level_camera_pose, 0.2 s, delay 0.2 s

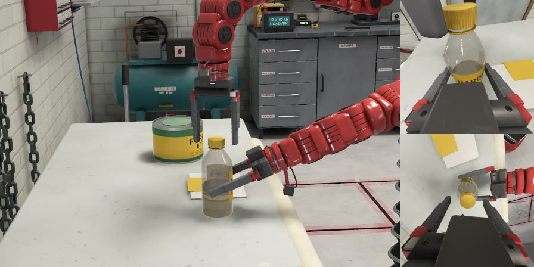R 25 393 1391, 0 100 -3, 94 -2 -35, 80. L 20 507 1392, -91 40 1, 1 0 100, 80. Camera 1501, -1 26 96, 100 2 0
R506598598500600497594498465080 L505627598409540501501500600080

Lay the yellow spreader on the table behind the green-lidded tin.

R506594597501599486596495472080
